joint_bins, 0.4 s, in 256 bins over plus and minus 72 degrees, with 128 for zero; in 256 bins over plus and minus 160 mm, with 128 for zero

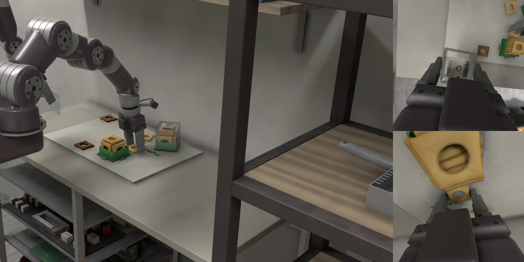R joints -16 54 50 29 -5 40 -153, 571 -52 30, 14 -2 -99, 13 99 0, 57. L joints 7 -7 54 117 -21 -11 13, 387 214 179, 45 -2 -89, -3 -100 0, 76. Torso joints 815. Base. Camera -572 -1322 796, 70 61 -38, 67 -74 5

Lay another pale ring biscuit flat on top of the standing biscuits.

128 127 129 129 128 127 128 139 128 128 128 128 128 128 128 199 128 128 128 128
